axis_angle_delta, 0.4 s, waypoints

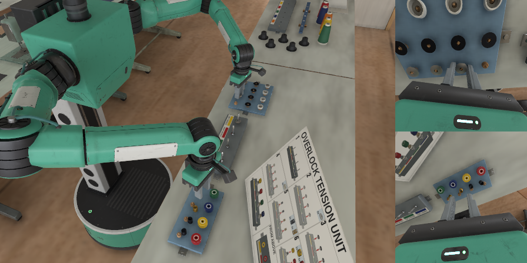R 625 -319 161, 0 -1 -100, -24 -97 1, 27. L 558 312 26, 0 0 -100, -24 -97 0, 26. Base. Camera 799 -753 848, -28 66 -70, 93 37 -2

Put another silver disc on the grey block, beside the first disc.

right position: 0.0 0.0 0.0; gripper: 2.6
left position: 0.0 -0.1 1.3; rotation: -0.21 0.29 0.93 0.6; gripper: 1.9
base: 0.0 0.0 0.0
